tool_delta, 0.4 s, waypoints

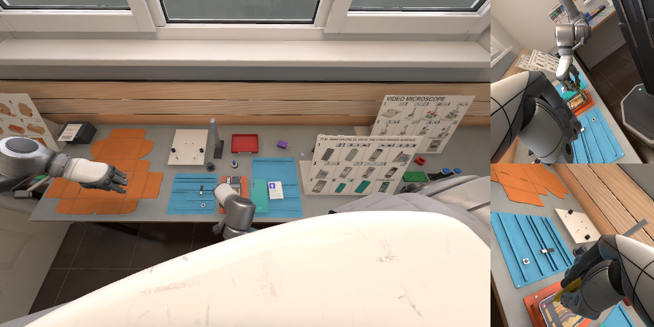R -84 712 234, 1 100 8, -56 -7 82, 4, tips 17 38 133, 26 59 135, 8 58 135, -11 38 70. L -406 556 219, 17 98 0, -98 17 0, 0, tips 23 -48 87, 19 -52 135, 6 -47 80, -11 -44 71. Base. Head -18 60. Camera 828, 0 87 50, 100 0 0

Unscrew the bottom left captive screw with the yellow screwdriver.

R501499502500500500496t503517494i498491496m499490495r500500500 L500500500t500500500i499500500m500500500r500500500 B500500500 E501500
